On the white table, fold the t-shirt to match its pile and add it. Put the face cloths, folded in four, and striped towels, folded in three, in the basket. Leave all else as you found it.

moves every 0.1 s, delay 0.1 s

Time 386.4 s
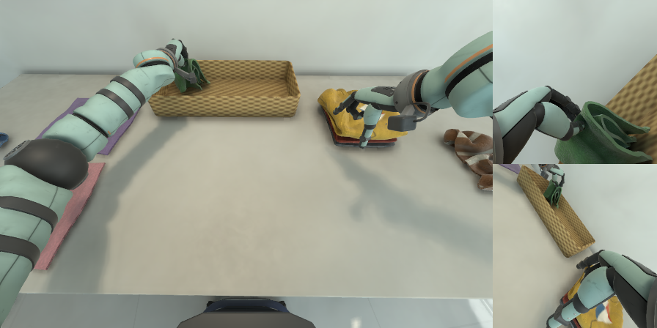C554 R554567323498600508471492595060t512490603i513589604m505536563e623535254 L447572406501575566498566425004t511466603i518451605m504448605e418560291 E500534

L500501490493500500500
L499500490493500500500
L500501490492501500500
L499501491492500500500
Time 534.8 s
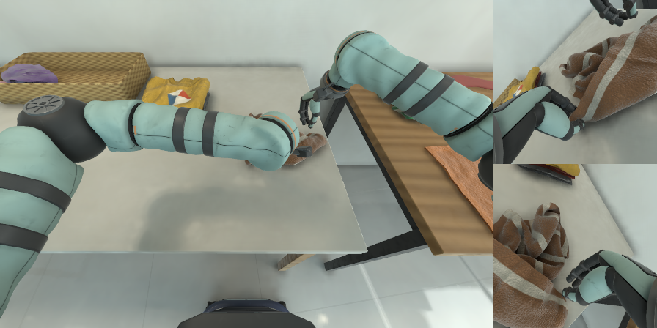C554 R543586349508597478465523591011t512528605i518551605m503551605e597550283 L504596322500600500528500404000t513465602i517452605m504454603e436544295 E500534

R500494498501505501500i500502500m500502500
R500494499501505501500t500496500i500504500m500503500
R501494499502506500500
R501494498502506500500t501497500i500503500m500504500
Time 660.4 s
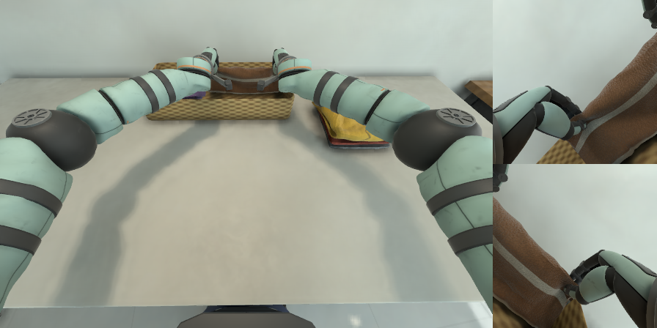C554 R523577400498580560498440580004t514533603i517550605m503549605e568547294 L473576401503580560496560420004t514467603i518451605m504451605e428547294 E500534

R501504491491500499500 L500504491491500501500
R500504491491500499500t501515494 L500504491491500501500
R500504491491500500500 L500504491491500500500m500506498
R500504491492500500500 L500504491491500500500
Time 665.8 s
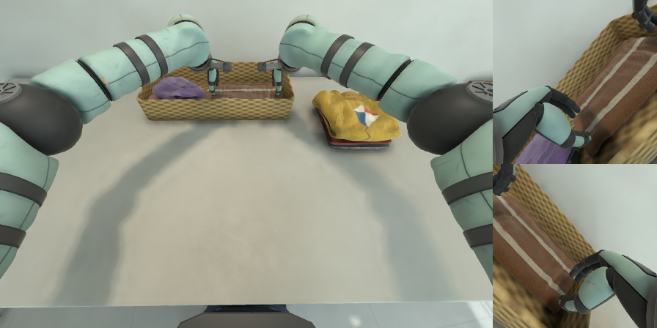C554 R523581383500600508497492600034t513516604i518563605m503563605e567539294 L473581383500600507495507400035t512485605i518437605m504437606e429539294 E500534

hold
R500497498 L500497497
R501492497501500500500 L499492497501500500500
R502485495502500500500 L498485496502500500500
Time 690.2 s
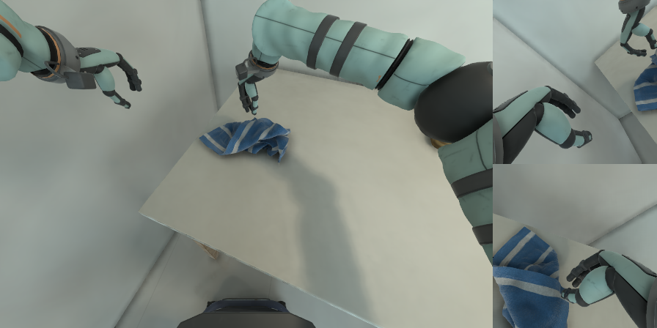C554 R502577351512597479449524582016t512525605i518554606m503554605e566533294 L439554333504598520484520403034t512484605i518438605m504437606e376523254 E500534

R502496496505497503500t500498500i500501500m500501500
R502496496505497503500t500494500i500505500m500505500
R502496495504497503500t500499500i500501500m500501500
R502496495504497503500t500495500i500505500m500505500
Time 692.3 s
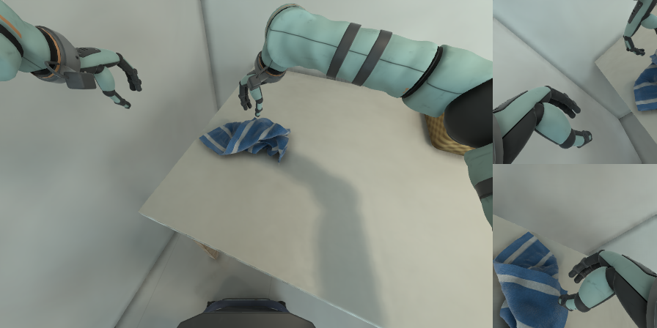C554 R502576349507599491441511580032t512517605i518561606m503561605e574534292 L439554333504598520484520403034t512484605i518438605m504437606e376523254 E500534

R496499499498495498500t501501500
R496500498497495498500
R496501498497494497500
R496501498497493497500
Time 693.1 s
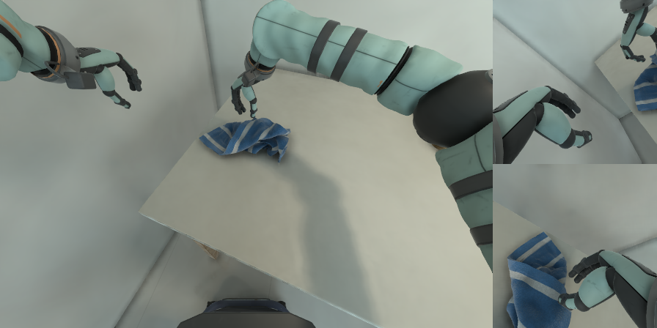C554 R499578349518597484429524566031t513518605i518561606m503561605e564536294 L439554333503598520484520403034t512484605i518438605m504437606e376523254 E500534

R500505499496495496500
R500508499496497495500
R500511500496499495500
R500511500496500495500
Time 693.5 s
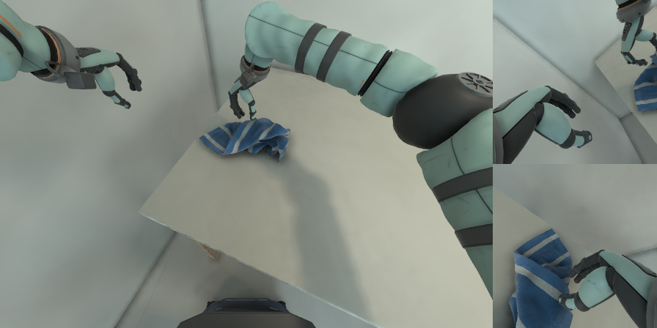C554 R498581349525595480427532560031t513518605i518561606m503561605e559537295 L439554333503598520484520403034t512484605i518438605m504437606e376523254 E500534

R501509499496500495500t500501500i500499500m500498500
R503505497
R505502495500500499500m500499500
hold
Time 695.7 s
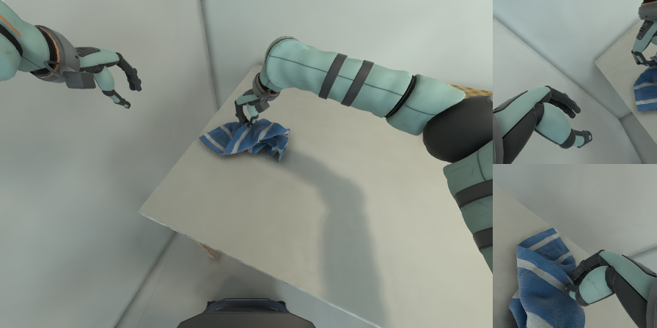C554 R500587347508599493423511563002t514535601i517549604m503550604e575543293 L439554333504598520484520403034t512484605i518438605m504437606e376523254 E500534

R501499499t499500501i500498500m500500501
Rt499498501i500499500
Rt499497501i500499500
hold
Rt500497501i500500501
Ri500501501
Rt500497501m500501500
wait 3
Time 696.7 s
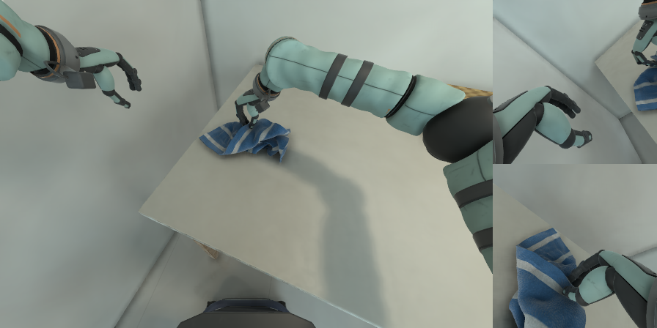C554 R500587347508599493423511563008t513530604i517549605m503551605e575543293 L439554333504598520484520403034t512484605i518438605m504437606e376523254 E500534

R500499499502500501500
R500499500503500503500m500499501
R501499500503500503500t500503499i500497499m500499500
R501499500503500503500t501509497i500493498m500497499
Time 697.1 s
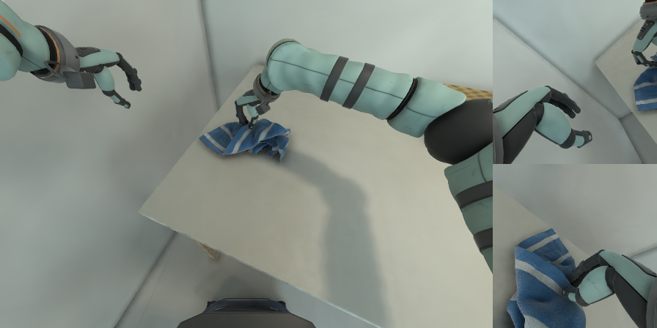C554 R500587347505600495423507563008t513529604i517549605m503551605e576543293 L439554333504598520484520403034t512484605i518438605m504437606e376523254 E500534

R500500500503500503500t501514495i500490496m500496498
R500500500503500504500
R500499499503500504500
R500499499502500503500
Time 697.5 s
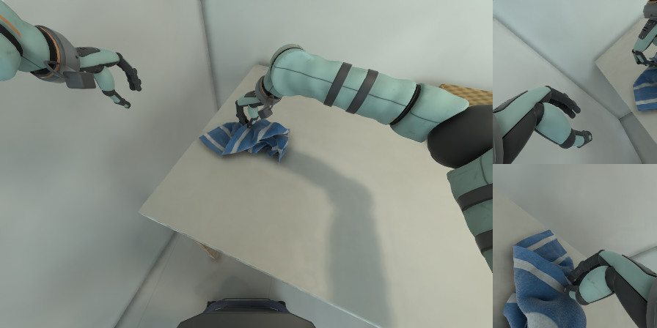C554 R499588348500600501423499564001t514534603i518546604m503547603e579546292 L439554333504598520484520403034t512484605i518438605m504437606e376523254 E500534

Rt501511496i499492497m500499500
hold
R501499499501500500500
Ri499491497m500499500
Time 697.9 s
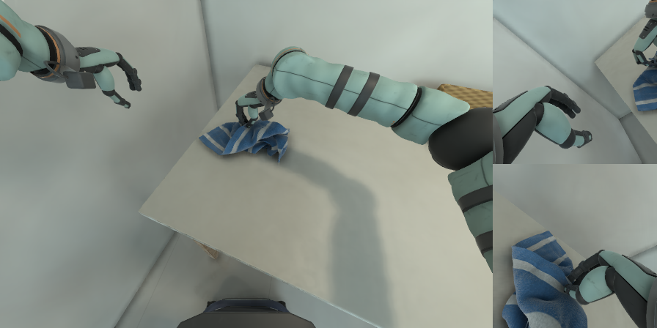C554 R499588348499600501423498564000t514534603i518547604m503547604e579546292 L439554333504598520484520403034t512484605i518438605m504437606e376523254 E500534

Rt501511496
hold
Ri500490496m500498499
Rt501512495
R500498499
R500495498500501500500
R501491497500502501500
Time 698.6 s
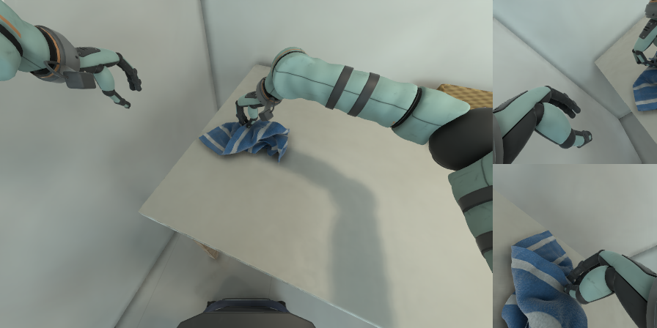C554 R499588348499600502423498564000t514534603i519546605m503546603e579546292 L439554333503598520484520403034t512484605i518438605m504437606e376523254 E500534

R502487496501503501500
R502483494501505501500
R503481492501506502500
R505480491501506502500
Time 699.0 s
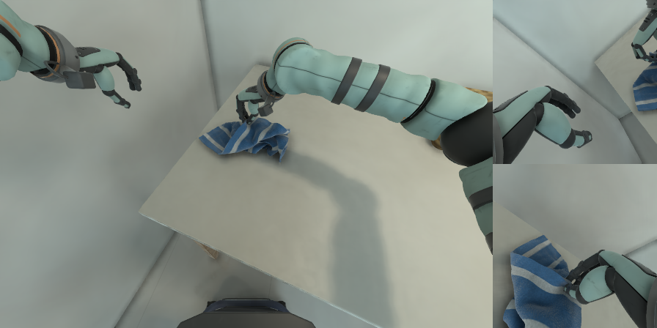C554 R500581346497600503428495569000t514534603i519546605m503546603e582542291 L439554333504598520484520403034t512484605i518438605m504437606e376523254 E500534

R506480489501507502500
R507481488502508502500
R509483487502508502500
R510484487502508501500
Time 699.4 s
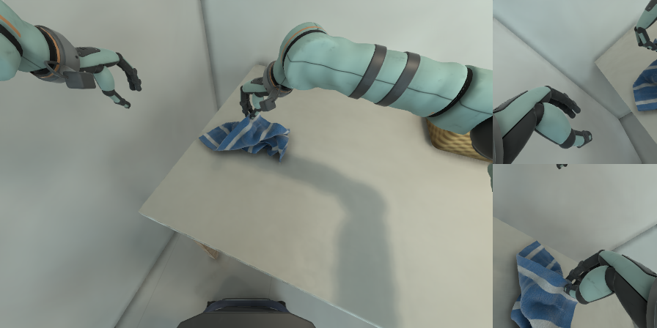C554 R503573341494600506437491577000t514534603i519546605m503546603e587537288 L439554333504598520484520403034t512484605i518438605m504437606e376523254 E500534

R510486487502507501500
R510488488501506501500
R508491491501505501500
R506494494501503501500
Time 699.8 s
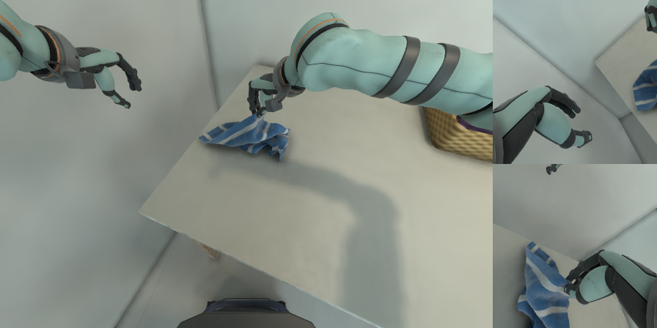C554 R506569337493599510445488582000t513534603i519546605m503546603e592533286 L439554333504598520484520403034t512484605i518438605m504437606e376523254 E500534

R504496496
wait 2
R500499499
hold
R500499499500501500500
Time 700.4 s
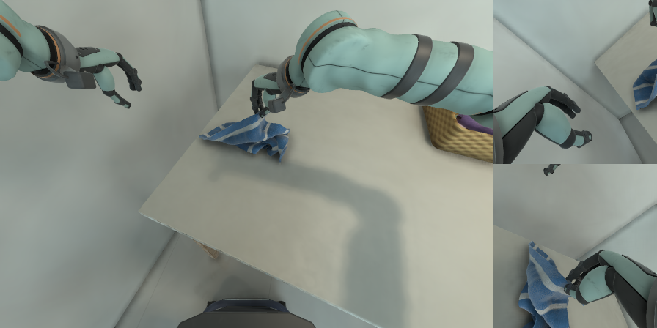C554 R507568336493599510445488583000t513535603i519546605m503546603e592532285 L439554333504598520484520403034t512484605i518438605m504437606e376523254 E500534

hold
R501498499500500500500
hold
R501498498500501500500
R501498496500502500500
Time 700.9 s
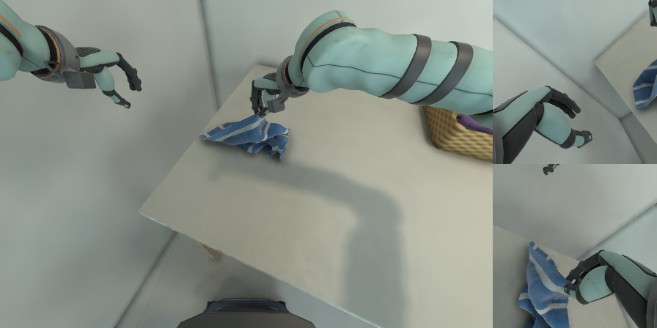C554 R507568336493599510446488583000t513535603i519546605m503546603e592532285 L439554333503598520484520403034t512484605i518438605m504437606e376523254 E500534

R502497493500504500500
R503496490500506500500
R504496488500508500500
R506497486500510500500
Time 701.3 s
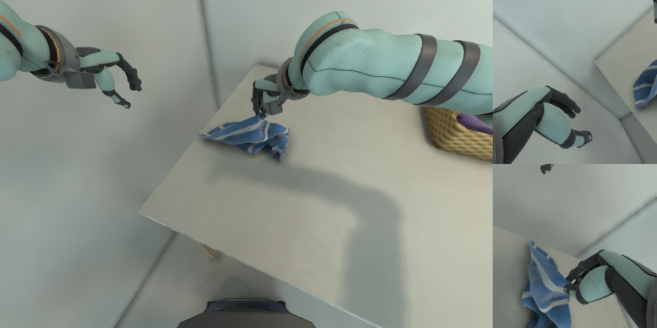C554 R508568333494599510452488587000t513535603i519546605m503546603e593530284 L439554333503598520484520403034t512484605i518438605m504437606e376523254 E500534

R507497485500510500500
R507497484500510500500
R507498484500510500500
R507498484500510500500
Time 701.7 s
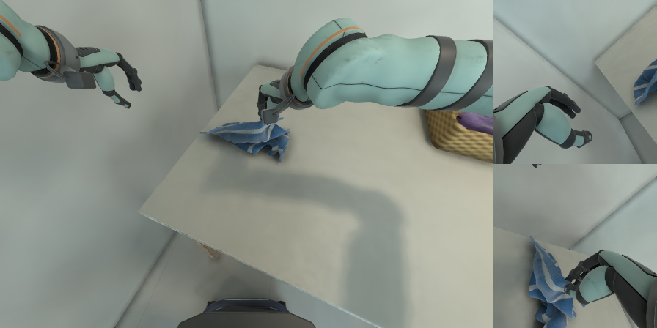C554 R511567327495599511467488593000t513535603i519546605m503546603e594526283 L439554333504598520484520403034t512484605i518438605m504437606e376523254 E500534

R507498483500510499500
R508499483500511499500
R508499483500511500500
R509500482499510500500
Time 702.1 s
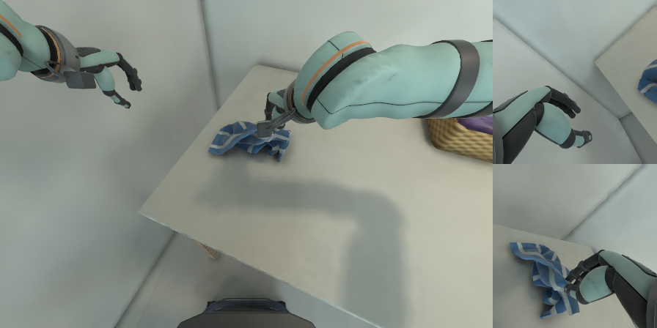C554 R514567321498599512480488597000t513535603i519546605m503546603e594523282 L439554333504598520484520403034t512484605i518438605m504437606e376523254 E500534

R510500482499510500500
R511501482500510500500
R510502482500510500500
R509502483500509499500
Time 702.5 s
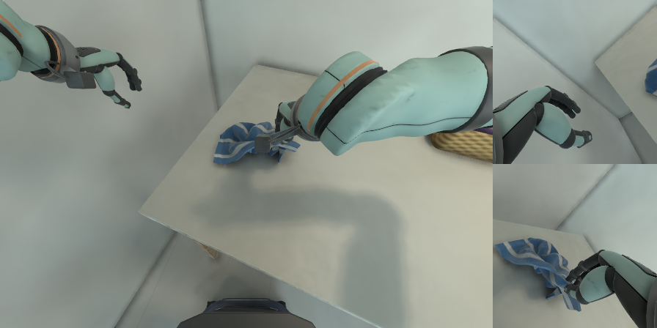C554 R518568313499599512496488599000t513535603i519546605m503546603e594518280 L439554333504598520484520403034t512484605i518438605m504437606e376523254 E500534

R508502486499507499500
R506501490499505500500
R504500494500503500500
R502499497
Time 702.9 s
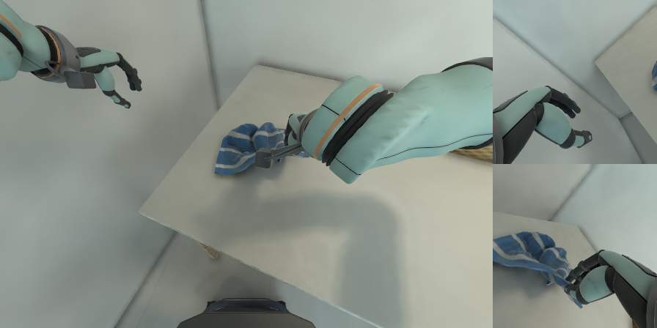C554 R521569307501599512507488599000t513535603i519546605m503546603e593515279 L439554333504598520484520403034t512484605i518438605m504437606e376523254 E500534

hold
hold
R500498499500499500500 L505501497m500501500
R500498499500498500500 L510504495499501500500
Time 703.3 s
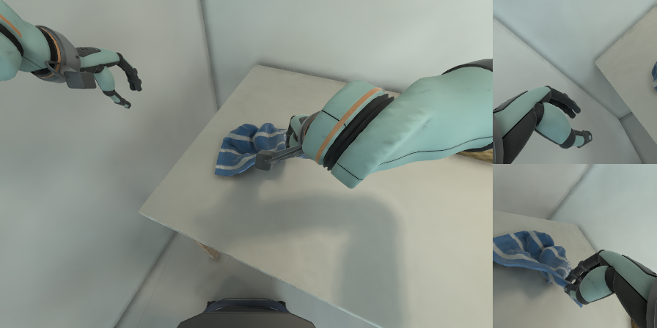C554 R522569307501599512507488599000t513535603i519546605m503546603e593515279 L440555333504598520484520403034t512484605i518438605m504437606e376523255 E500534

R501499499500497500500 L516508493498501501500
R501499499500497500500 L522511492498501501500t500499500m500501500
R501498499501496500500 L526514490498502500500i500501500
R501498499501495500500 L529516488497503500500i500501500
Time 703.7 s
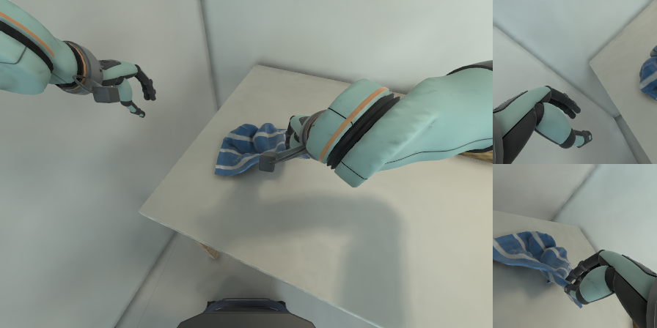C554 R522569307501599512502488599000t513535603i519546605m503546603e595516279 L449560329503598517482517403032t512483605i518438605m504438606e379524260 E500534

R500499498500495500500 L529517488497503501500t500499500i500501500
R500499499500495500500 L529518489497502501500
R500498499501495501500 L528519488497502500500
R501498499501495501500 L528519488498502500500
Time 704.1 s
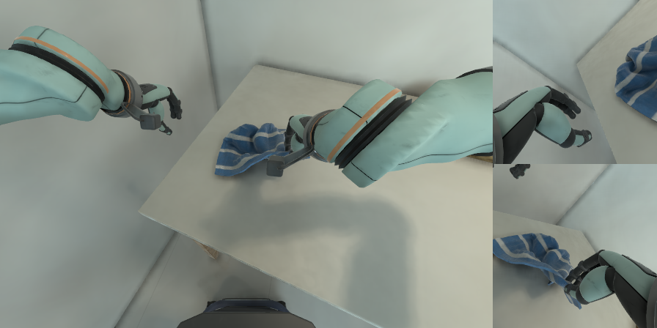C554 R521569307499599513494487599000t513535603i519546605m503546603e597518278 L461569324503599512479513403031t513483605i518439605m504439606e385526269 E500534

R501499499501496500500 L528519488498501500500
R500499499501496500500 L528519488
R500498499501496500500 L526520488499501500500
R501498498500496500500 L526520488499501500500e521508519
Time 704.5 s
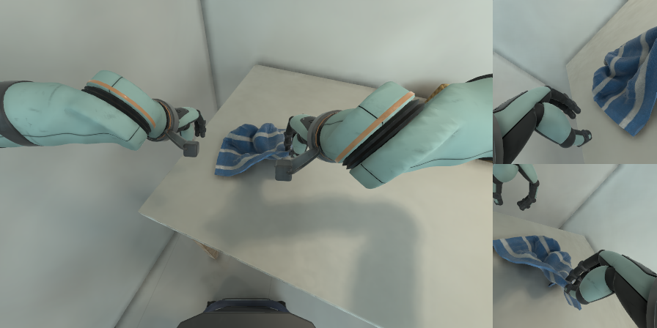C554 R521569307498599514488486598000t513535603i519546605m503546603e599519277 L473578319502599510477510403031t513482605i518439605m504439606e393530278 E500534

R500499498500496500500 L523519489499501501500
R500499499501496500500 L520516491499501501500
R500498499 L515512493499500500500
R500498499500499500500 L510507495
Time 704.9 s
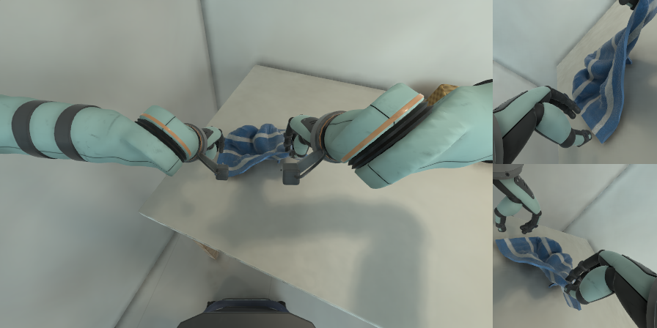C554 R522570307498599515483485597000t513535603i519546605m503546603e601521276 L482587316501600508476508403031t513482605i518439605m504439606e401533284 E500534

R499498499500499500500 L504503497
L501500498
R500499498
hold
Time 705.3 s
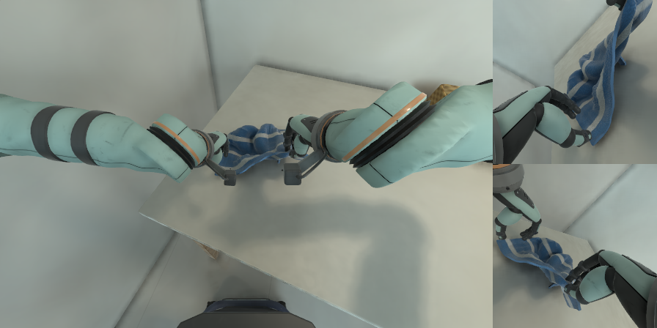C554 R521570307498599514482485597000t513535603i519546605m503546603e601521276 L483588315502600508477508403031t513482605i518439605m504439606e403534285 E500534

hold
hold
L500500498
L501502498
L502505497
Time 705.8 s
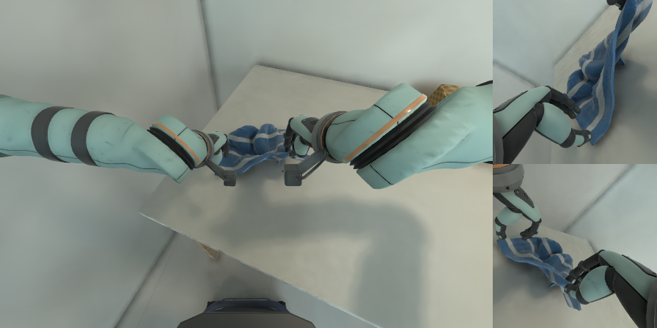C554 R522570307498599514482485597000t513535603i519546605m503546603e601521276 L483588315502600508476508403031t513482605i518439605m504439606e403535285 E500534

L502507497499500500500
L503509496
L503510496
L503509496
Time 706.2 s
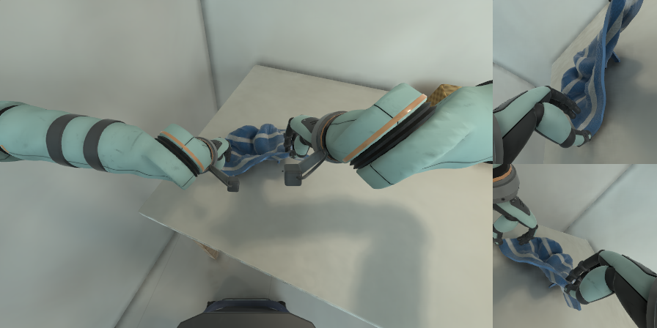C554 R522570307498599514482485597000t513535603i519546605m503546603e601521276 L485593314502600507476507403031t513482605i518439605m504439606e404537287 E500534

L502508497
L501505497500501499500
L501503498
L501501498500500500500
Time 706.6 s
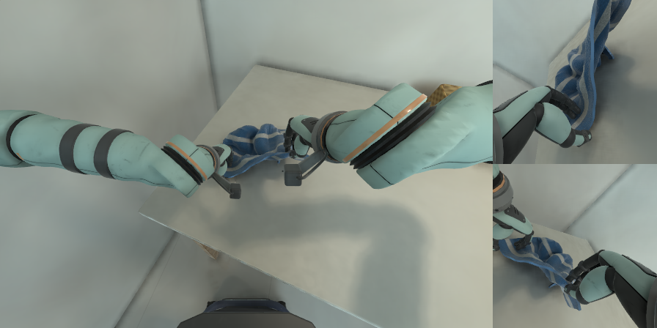C554 R522570307498599514482485597000t513535603i519546605m503546603e601521276 L485596313502600507476508403031t513482605i518439605m504439606e405540287 E500534

hold
hold
hold
L500499499
L500500499
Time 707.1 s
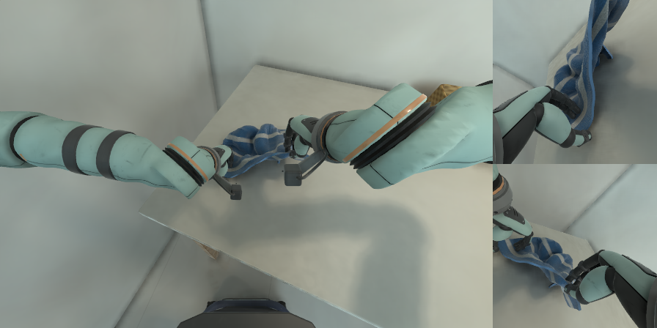C554 R522570307498599514482485597000t513535603i519546605m503546603e601521276 L486596313502600507476507403031t513482605i518439605m504439606e405540287 E500534

hold
L500500499
Lt500498500i500501500m500501500
L500500500t501493499i500504499m500503499
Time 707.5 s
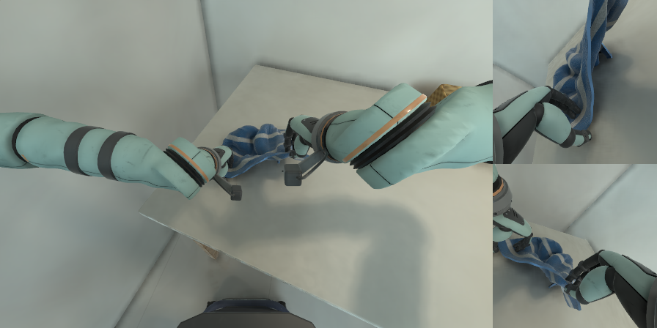C554 R522570307498599515482485597000t513535603i519546605m503546603e601521276 L486597313502600507476507403031t513482605i518439605m504439606e405541287 E500534

Lt501487497i500508498m500505498
Lt501484496i500510498m500506498
Lt501487496i500508498m500505499
Li500506499m500505500
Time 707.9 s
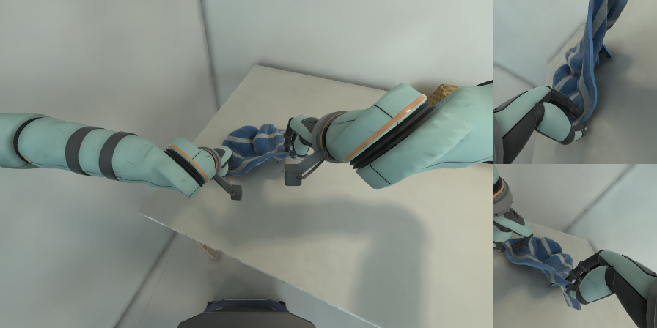C554 R522570307498599514482485597000t513535603i519546605m503546603e601521276 L486597313502600507476507403011t513469602i518447603m504444604e405541287 E500534

L500499499t500496499
L500500500t500501501i500501500
Lt499503502i500500501
Lt499504502i500499501
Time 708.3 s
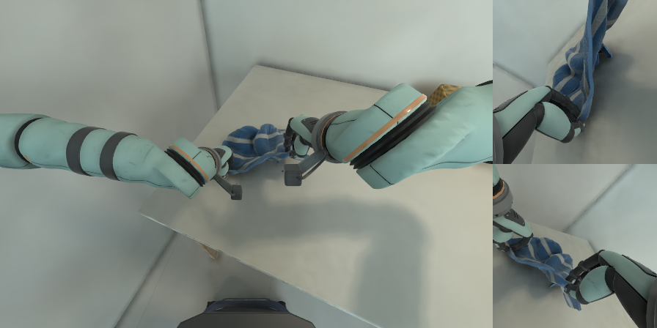C554 R522570307498599515482485597000t513535603i519546605m503546603e601521276 L486597314502600507476508403006t514468602i518451604m504447604e405541287 E500534

Lt499504502i500498501m500500501
Lt499503501
Lt500503501
Lt500504501i500497501m500499501
hold
Lt500503501i500497501
L500500500t500501501
Lt500495499i500501500m500501500
Lt501488496i500506498m500503499
Lt501485494i500509497m500505498
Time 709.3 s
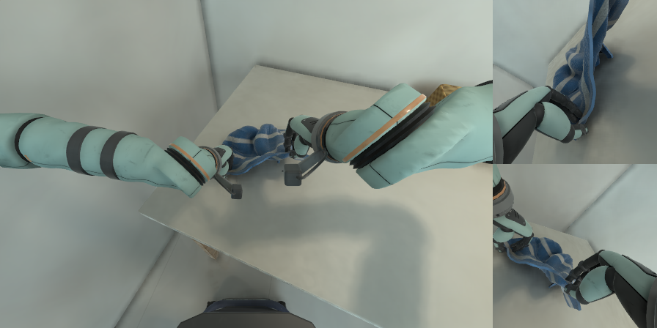C554 R522570307498599515482485597000t513535603i519546605m503546603e601521276 L486597314502600507476508403010t513471604i517449604m504448605e405541288 E500534

Lt501489496m500504499
L499499499
hold
L500500500m500503499
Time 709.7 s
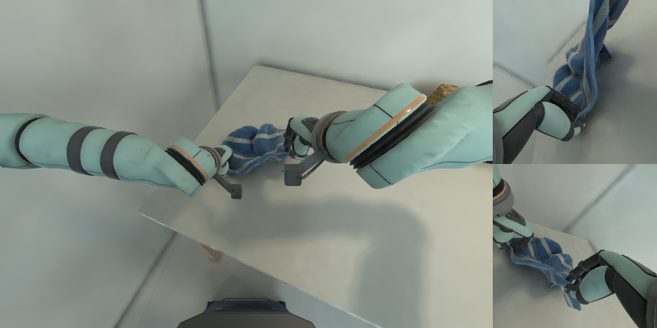C554 R522570307498599514482485597000t513535603i519546605m503546603e601521276 L486597314502600507476508403003t514466602i518451604m504450604e405541287 E500534

Lt500491497
Lm500503499
Li499507498
hold
Lt500490496m500503499
Lm500504499
Lt501490496
hold
Li500507498
hold
Lt501489496
R500497500 L499497499i500507497
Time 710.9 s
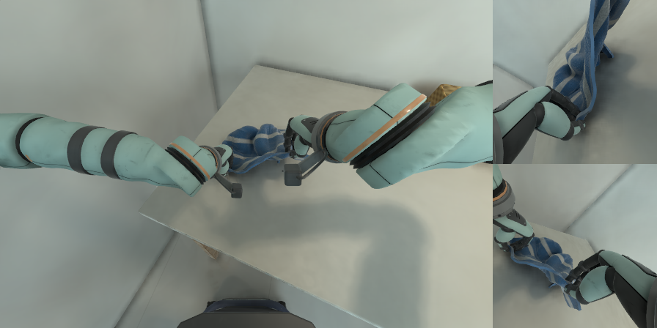C554 R522570307498599515482485597000t513535603i519546605m503546603e601521276 L486597314502600507476508403002t514466603i518452604m503451604e405541287 E500534

R500495501501500501500 L497492500501499500500
R500493502502500501500 L495484500503499500500i499508497m500504499
R500490503503500500500 L494476500504499499500
R501487504504500500500 L493470501504499499500
